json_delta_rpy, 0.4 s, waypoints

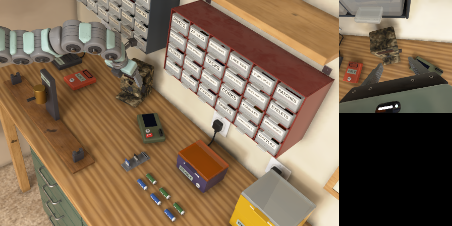R 662 -142 172, 47 18 -87, 35 -94 0, 85. Camera -26 -1030 1052, 54 50 -68, 75 -65 12

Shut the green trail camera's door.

{"done": true}
